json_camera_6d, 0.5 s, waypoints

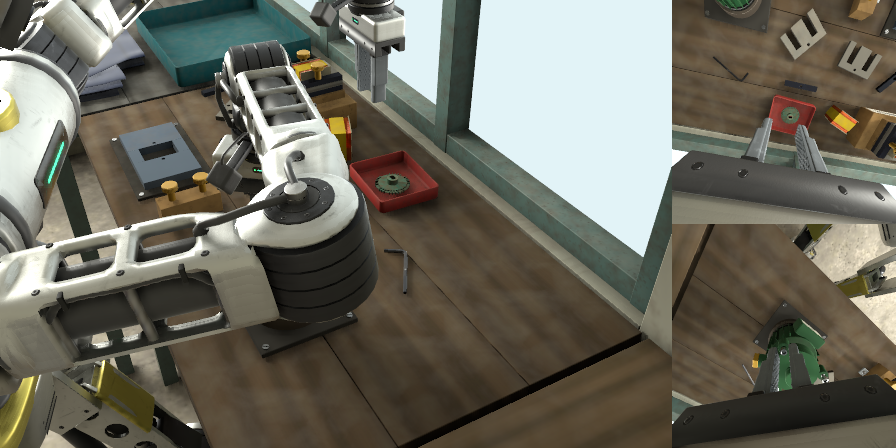R -74 12 839, 3 79 61, -98 -10 18, 15. L 52 -201 1026, 3 80 60, -43 -53 73, 34. Base. Camera 679, -3 -80 -60
{"right": {"position": [-0.074, 0.012, 0.839], "rotation": [-0.203, 0.602, -0.772, -0.979, -0.101, 0.179], "gripper": 0.015}, "left": {"position": [0.052, -0.201, 1.026], "rotation": [-0.900, 0.286, -0.328, -0.434, -0.533, 0.726], "gripper": 0.034}, "base": [0.000, 0.000, 0.000]}

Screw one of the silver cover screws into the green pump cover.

{"right": {"position": [-0.073, 0.014, 0.841], "rotation": [-0.204, 0.602, -0.772, -0.979, -0.102, 0.179], "gripper": 0.003}, "left": {"position": [0.052, -0.201, 1.026], "rotation": [-0.900, 0.286, -0.329, -0.435, -0.533, 0.726], "gripper": 0.034}, "base": [0.000, 0.000, 0.000]}
